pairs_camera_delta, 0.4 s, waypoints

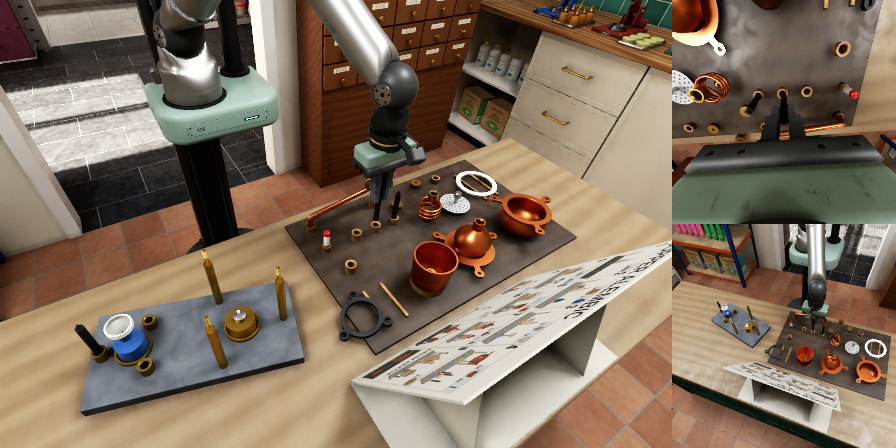R 88 -60 757, -3 72 69, -86 34 -39, 11. Base. Camera 588, 4 -72 -69

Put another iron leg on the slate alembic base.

position x=-50 y=-4 z=-66 rotation rx=-0.1 ry=+1.2 rz=+1.8 grip=-11
